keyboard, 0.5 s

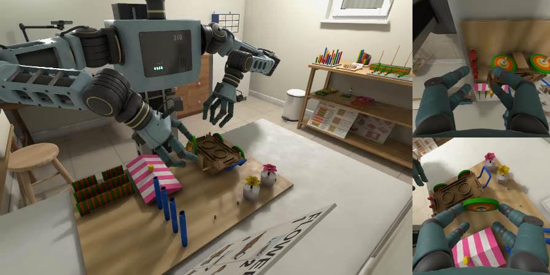R -51 292 431, 60 76 25, 18 18 -97, 56, tips 18 -36 131, 19 36 131, -19 29 130, -19 -30 130. L 25 324 674, -41 84 -35, 58 -5 -81, 38, tips 19 27 131, 19 -27 131, -19 -27 131, -19 27 131. Base. Camera 429, 0 51 86, 100 0 0

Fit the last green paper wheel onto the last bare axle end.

R> d11 f69 w6 k9 q15 l4 x15
